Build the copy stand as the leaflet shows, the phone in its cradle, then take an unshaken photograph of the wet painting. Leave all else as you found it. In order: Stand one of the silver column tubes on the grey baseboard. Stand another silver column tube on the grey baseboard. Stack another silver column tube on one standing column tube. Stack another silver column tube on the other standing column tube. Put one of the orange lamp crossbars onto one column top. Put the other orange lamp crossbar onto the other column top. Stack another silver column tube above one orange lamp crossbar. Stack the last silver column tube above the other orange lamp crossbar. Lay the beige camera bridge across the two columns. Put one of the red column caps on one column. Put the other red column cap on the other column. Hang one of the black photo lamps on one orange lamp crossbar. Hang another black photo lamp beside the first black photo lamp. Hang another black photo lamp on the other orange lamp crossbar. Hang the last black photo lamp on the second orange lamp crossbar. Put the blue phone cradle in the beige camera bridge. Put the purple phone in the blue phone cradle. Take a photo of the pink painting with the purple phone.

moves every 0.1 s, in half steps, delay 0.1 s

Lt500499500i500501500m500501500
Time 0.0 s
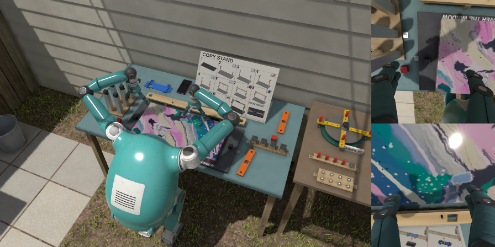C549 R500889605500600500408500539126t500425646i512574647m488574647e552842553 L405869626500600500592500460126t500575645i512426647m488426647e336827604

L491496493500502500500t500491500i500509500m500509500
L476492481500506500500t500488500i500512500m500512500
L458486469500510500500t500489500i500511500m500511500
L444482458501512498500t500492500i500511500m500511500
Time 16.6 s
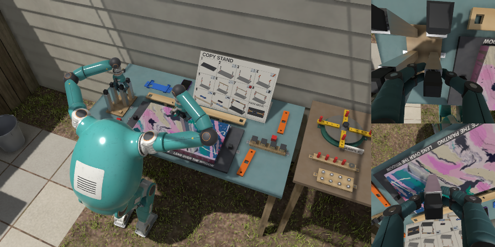C549 R484849567507599507428500570024t500479645i512520646m488520646e517816503 L375874659500600501592500461024t500521645i512480646m488480646e305827637

R565496482501526498500 L515448458
R570494482501530498500 L523456432503500500500e510472497
R570492482501532498500 L528470413
R578492482501536498500 L527480404
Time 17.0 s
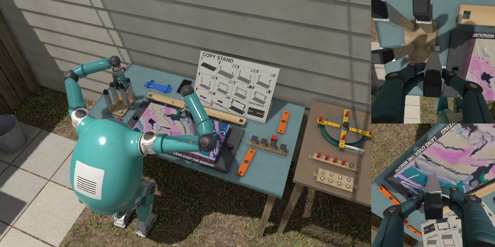C549 R498848563509599506445500583024t500479645i512520646m488520646e515816494 L379863648500600502592501461024t500521645i512480646m488480646e307823637

R590492482500542500500e493504477 L527486401
R598494483500544500500e497506485 L526490409
R602496483500544500500 L523492422
R601500485499544502500 L524496430
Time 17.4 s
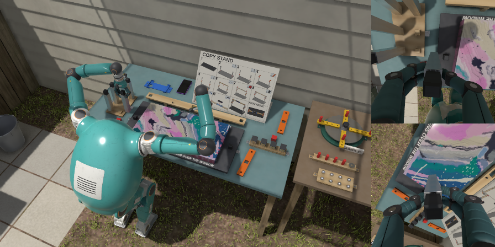C549 R518847559510599503472500596024t500479645i512520646m488520646e513817488 L384860628500600502592501461024t500521645i512480646m488480646e312819638

R601508488500544503500 L528500435497500500500
R600514489500544503500 L529502444
R600522489499542504500 L525504456
R594526487501538506500 L517504472
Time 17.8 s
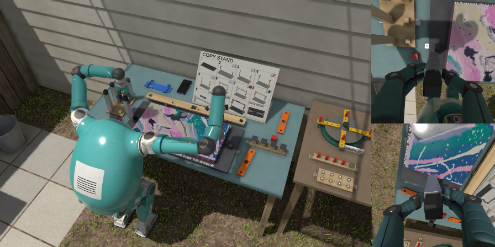C549 R537849557508600500501500600024t500479645i512520646m488520646e514817489 L389860616500600502592501461024t500521645i512480646m488480646e320817639

R584530487502534504500 L507504488
R572530486502530504500 L502500497
R559530483502526504500t500525489i500479492m500479492
R549528480502522504500
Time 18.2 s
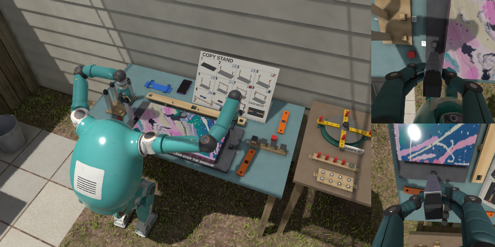C549 R555855554503600499527500596024t500479645i512520646m488520646e515818493 L392861613500600501592501461024t500521645i512480646m488480646e324817640

R538524481502518504500
R523516487502512501500
R509506495
hold
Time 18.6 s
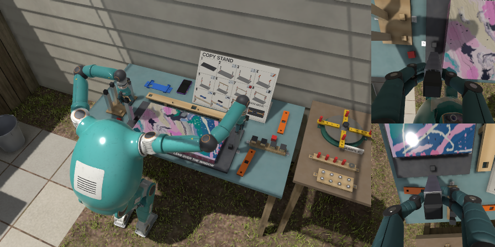C549 R563860550500600500539500592024t500479645i512520646m488520646e516818495 L392861613500600501592501461024t500521645i512480646m488480646e324817640

hold
hold
hold
R483502505 L508504516500502500500e498496499
R467506512502500501500 L515506532e504502501
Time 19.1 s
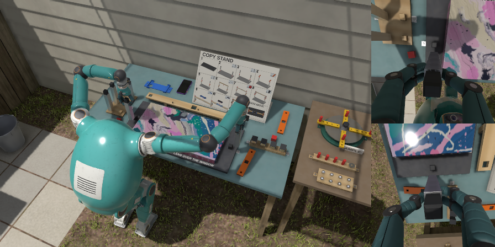C549 R563860550501600500540500592024t500479645i512520646m488520646e516818494 L392861613500600501592501461024t500521645i512480646m488480646e324817640

R461510518 L519508543500500503500
R461510518502500501500 L519510543
R474516510 L513516528500500503500
R489518504 L507518511
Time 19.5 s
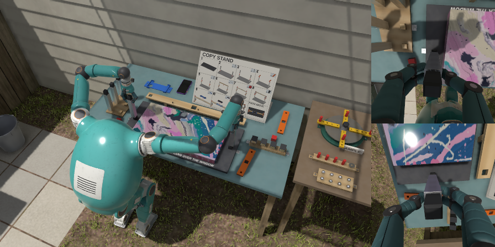C549 R556862553500600501540499592024t500479645i512520646m488520646e515817491 L395863621498600501592502460024t500521645i512480646m488480646e326819640

R497520500502500501500 L502520501
R500518500 L500520500
R500512500 L498512499
hold
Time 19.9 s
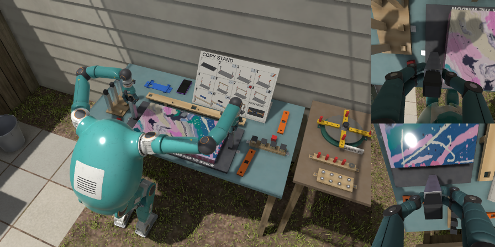C549 R555867553500600502540499592024t500479645i512520646m488520646e514817490 L396868622498600501592502460024t500521645i512480646m488480646e327821641

hold
hold
R500512500 L500514500
R500526500e499508494 L500528500t500474488i500522491m500522491
R500532500 L500532500
